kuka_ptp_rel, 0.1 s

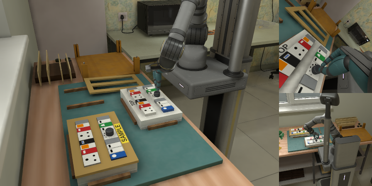R joints -60 26 -15 108 -16 78 150, 324 178 905, 0 -1 -100, -15 -99 1, 0, tips 13 32 105, 14 47 105, 5 37 62. Torso joints 536. Base. Camera 681 949 1321, -30 -83 -46, -94 34 0

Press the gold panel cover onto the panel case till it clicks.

PTP_REL {A1 0.00, A2 -0.06, A3 -0.01, A4 -0.03, A5 -0.01, A6 0.08, A7 -0.03}
